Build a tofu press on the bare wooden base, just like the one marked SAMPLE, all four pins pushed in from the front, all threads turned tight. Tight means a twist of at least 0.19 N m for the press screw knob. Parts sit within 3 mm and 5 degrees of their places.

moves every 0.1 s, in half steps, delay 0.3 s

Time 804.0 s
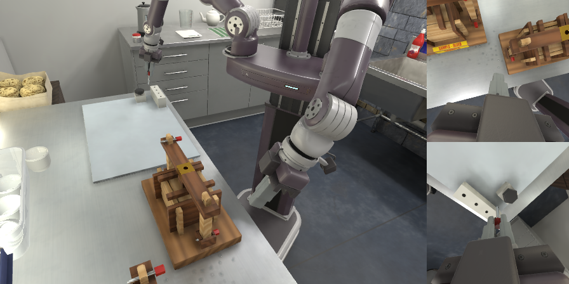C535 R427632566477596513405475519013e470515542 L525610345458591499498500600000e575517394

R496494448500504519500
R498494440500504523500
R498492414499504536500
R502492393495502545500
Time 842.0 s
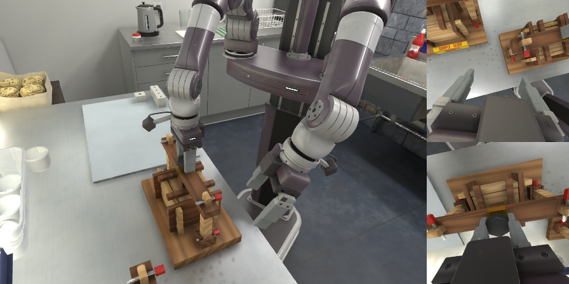C535 R487624390500600501542501409040e505524442 L525611344458591499499500600094e575518395

R501498502499612498500
R499498503499616498500
R499498503497616499500
R500498504497616499500
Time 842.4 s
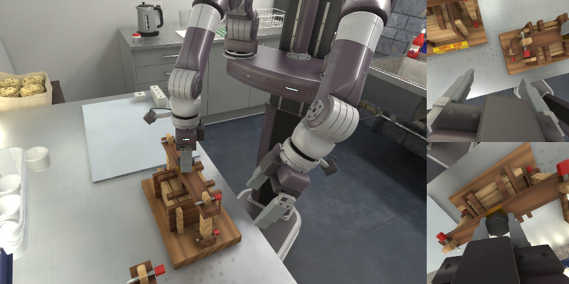C535 R487624390500600501487501401040e505524442 L525611344458591499499500600094e575518395

R502498503499616498500
R501498502499618498500
R499498503497618499500
R499498503497616499500
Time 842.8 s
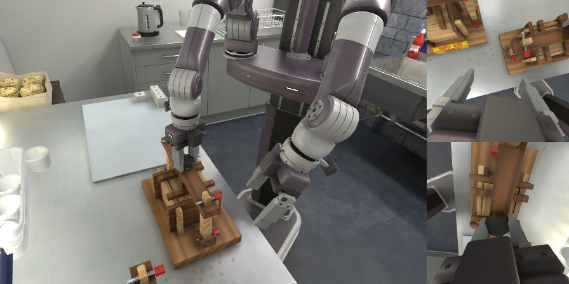C535 R487624391499600501416500446040e505524442 L525611344458591499499500600094e575518395

R502498503499614498500
R501498502499616498500
R499498503497618499500
R500498504497616499500
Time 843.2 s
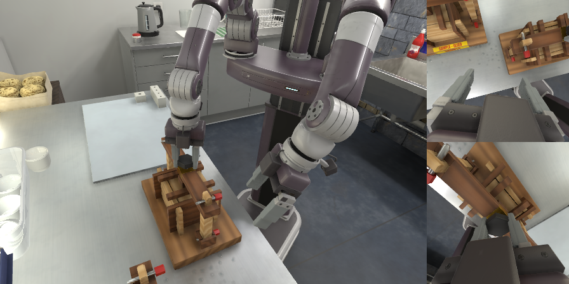C535 R487624390499600501405499530040e505524442 L525611344458591499499500600094e575518395

R502498503499616498500
R501498502499616498500
R501498502499618498500
R501498502500618500500
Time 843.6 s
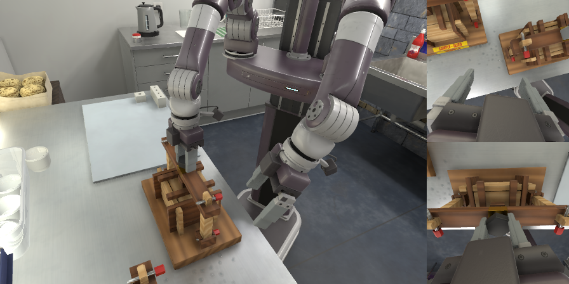C535 R487624390500600500462499593040e505524442 L525611344458591499499500600094e575518395

R501498502500616500500
R500498504500616500500
R500498504500616500500
R501498502500616500500
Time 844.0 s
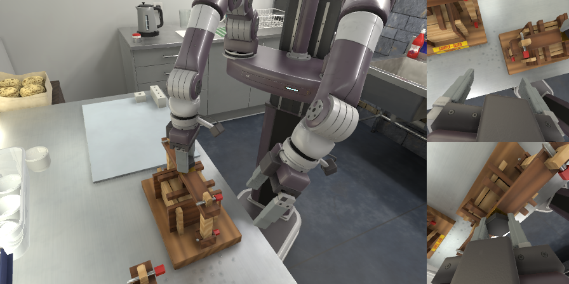C535 R487624390500600500547500588040e505524442 L525611344458591499499500600094e575518395

R501498502498616501500
R501498502498608501500
R501498502500568500500
hold
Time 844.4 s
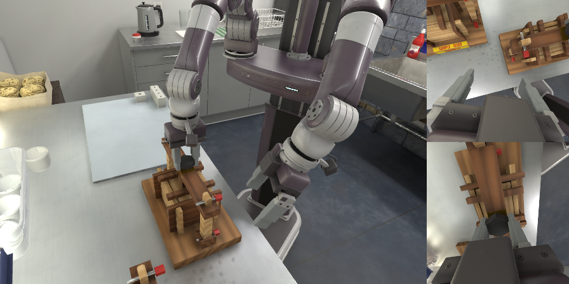C535 R487624390500600500598500520040e505524443 L525611344458591499499500600094e575518395

R499498503500504500500
hold
hold
R501498502500500500516
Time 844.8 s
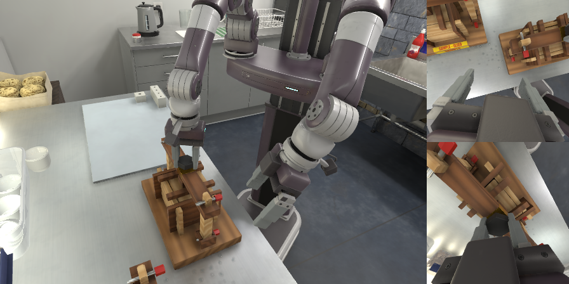C535 R487625390500600500600500490040e505524442 L525611344458591499499500600094e575518395

hold
hold
hold
R500498504500492500500
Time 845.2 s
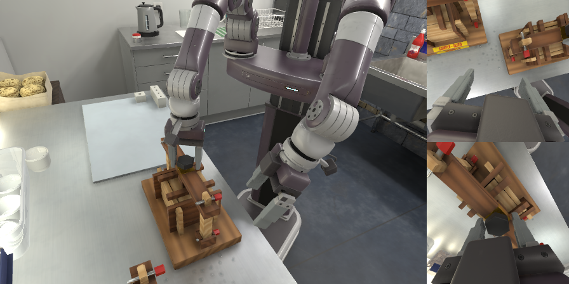C535 R487624390500600500600500490056e505524442 L525611344458591499499500600094e575518395

R500498504500452500500
R499498503501408502500
R499498503501388502500
R501498502500384500500
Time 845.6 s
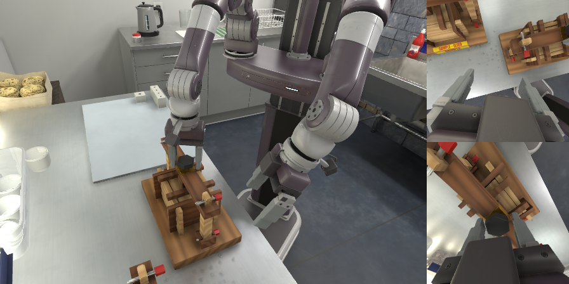C535 R487624390500600500600500505056e505524442 L525611344458591499499500600094e575518395

R501498502500384500500
R499498503500384500500
R499498503500384500500
R499498503501384502500
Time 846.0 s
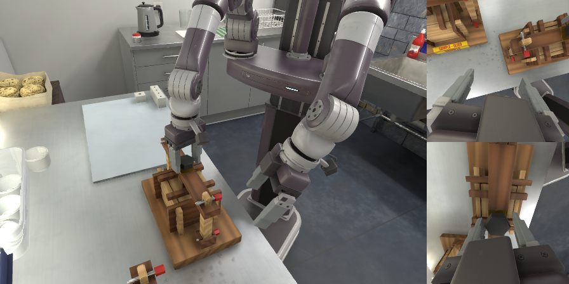C535 R487624390500600500561500579056e505524442 L525611344458591499499500600094e575518395

R501498502501384502500
R502498503500384500500
R500498504502386499500
R499498503503386501500
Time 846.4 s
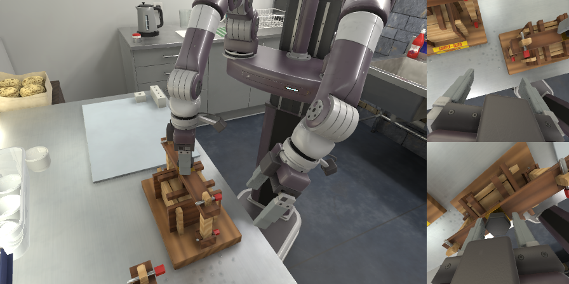C535 R487624390499600500478500598056e505524442 L525611344458591499499500600094e575518395

R499498503501384502500
R501498502500384500500
R501498502500384500500
R499498503501384502500
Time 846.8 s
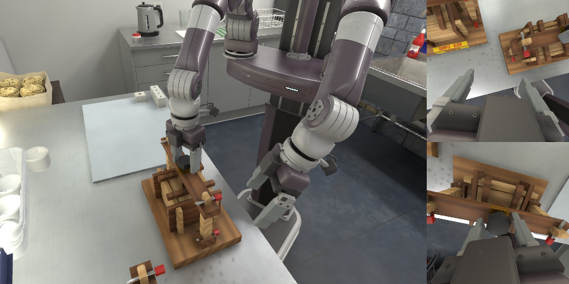C535 R487624390500600501412499547056e505524442 L525611344458591499499500600094e575518395

R500498504501382502500
R499498503500382500500
R499498503500386500500
R501498502501386502500
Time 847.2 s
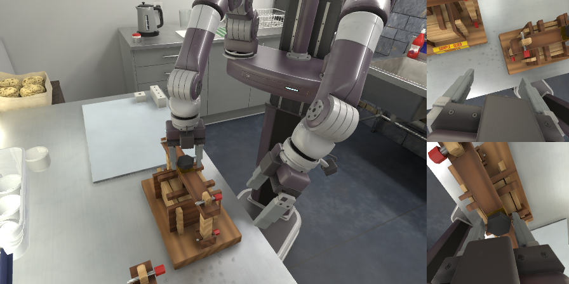C535 R487624390500600501408500462056e505524443 L525611344458591499499500600094e575518395

R501498502501384502500
R499498503500384500500
R500498504500384500500
R500498504500392500500
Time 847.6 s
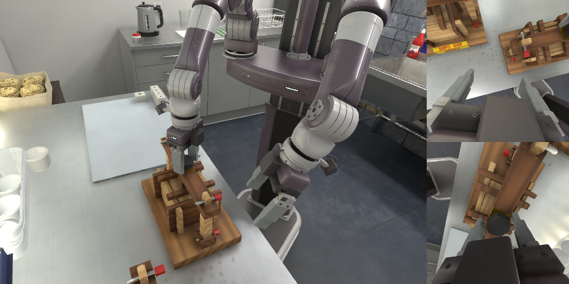C535 R487624390500600501470500405056e505524442 L525611344458591499499500600094e575518395

R501498502500434500500
R501498502500478500460
R501498502500496500460
R499498503500500500460
